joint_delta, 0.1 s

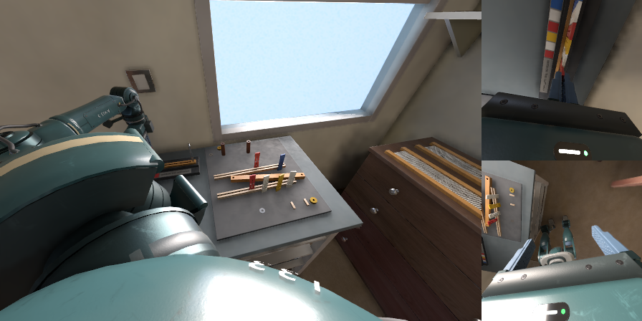R joints 149 30 -117 91 -41 98 -128, 390 -145 473, 0 0 -100, 0 -100 0, 110. L joints 108 116 -103 80 -98 91 -66, 168 705 143, 0 0 -100, 52 86 0, 3. Torso joints 455. Base. Head 47 42. Camera 86 61 549, 51 54 -67, 73 -68 0

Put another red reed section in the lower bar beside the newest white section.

R500500500500500500500500 L499501496501500495500497 B500500500
